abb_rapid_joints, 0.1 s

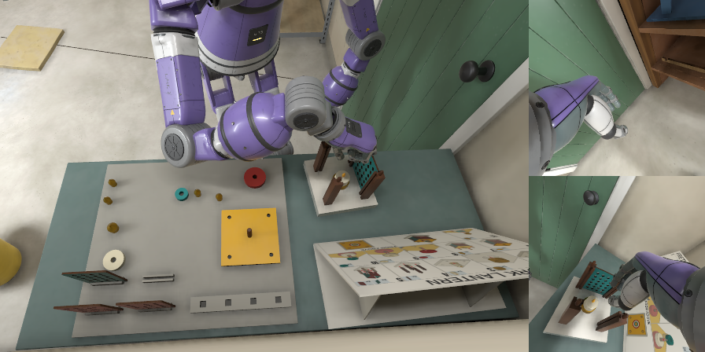R joints 66 19 -39 116 54 -87 -1, 448 37 1000, 4 10 -99, 44 89 11, 18, tips 15 30 124, 24 63 125, 6 63 126, -10 40 66. L joints 31 35 -96 62 -17 -55 158, 168 302 471, -5 -6 -100, -64 -77 8, 40, tips 15 -19 124, 21 -74 125, 4 -74 125, -12 -75 122. Torso joints 450. Base. Camera 682 -299 1572, -41 22 -89, 43 90 2
T_ROB_R: MoveAbsJ [66.3,18.6,-38.7,116.2,54.1,-87.3,-1.1], vmax, fine, tool0;
T_ROB_R: g_MoveTo 17.7;
T_ROB_R: Set_thumb [14.8,30.4,124.4];
T_ROB_R: Set_index [24.1,62.8,125.1];
T_ROB_R: Set_middle [6.2,63.3,125.6];
T_ROB_R: Set_ring [-10.0,40.4,66.1];
T_ROB_L: MoveAbsJ [31.0,34.7,-95.7,61.6,-17.5,-54.6,157.9], vmax, fine, tool0;
T_ROB_L: g_MoveTo 39.9;
T_ROB_L: Set_thumb [15.2,-19.2,124.1];
T_ROB_L: Set_index [20.9,-73.8,125.2];
T_ROB_L: Set_middle [4.1,-74.4,125.2];
T_ROB_L: Set_ring [-12.4,-75.1,121.7];
Set_torso [450.2];
Set_base [0.0,0.0,0.0];

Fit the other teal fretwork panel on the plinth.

T_ROB_R: MoveAbsJ [61.3,26.5,-33.1,124.3,53.9,-88.6,4.7], vmax, fine, tool0;
T_ROB_R: g_MoveTo 17.5;
T_ROB_R: Set_thumb [14.6,30.5,124.4];
T_ROB_R: Set_ring [-10.0,40.4,66.2];
T_ROB_L: MoveAbsJ [31.1,34.8,-95.7,61.6,-17.4,-54.6,157.8], vmax, fine, tool0;
T_ROB_L: g_MoveTo 40.2;
T_ROB_L: Set_thumb [15.4,-18.9,124.2];
T_ROB_L: Set_middle [4.1,-74.7,125.4];
T_ROB_L: Set_ring [-12.4,-75.0,121.7];
Set_base [0.0,0.1,0.0];
